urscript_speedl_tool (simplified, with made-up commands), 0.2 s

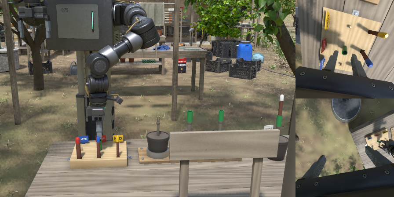R -495 102 1439, 0 100 0, 99 0 -13, 110. L -194 479 1232, 0 100 1, 8 1 -100, 37. Base. Camera 588, 0 26 97, 100 0 0

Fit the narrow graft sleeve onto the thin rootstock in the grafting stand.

right: speedl(in_tool([0.000, 0.000, 0.000, 0.00, 0.00, 0.00]), a=5)
right: rq_move(0)
left: speedl(in_tool([-0.009, 0.000, 0.011, 0.00, 0.00, 0.00]), a=5)
left: rq_move(170)
set_base([0.000, 0.000, 0.00])
